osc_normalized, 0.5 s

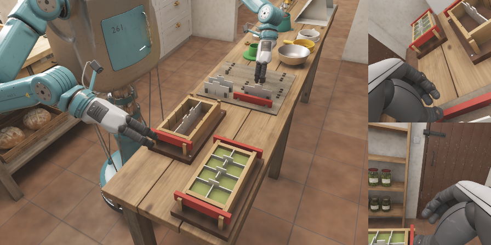R 558 -341 1059, 37 51 -78, 92 -29 24, 30, tips 15 24 124, 24 70 125, 6 69 125. L 553 237 918, -1 -1 -100, -44 90 0, 13, tips 15 -33 124, 24 -60 126, 7 -61 125. Base. Camera 939 -640 1479, -51 58 -63, 78 62 -6

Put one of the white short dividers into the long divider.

[0.000, 0.000, 0.000, 0.000, 0.000, 0.000, 0.37, 0.000, 0.000, 0.000, 0.000, 0.000, 0.000, 0.000, 0.000, 0.000, 0.057, 0.130, -0.119, 0.001, 0.001, -0.379, 0.74, 0.000, 0.000, 0.000, 0.000, 0.000, 0.000, 0.000, 0.000, 0.000, 0.000, 0.000, 0.000]
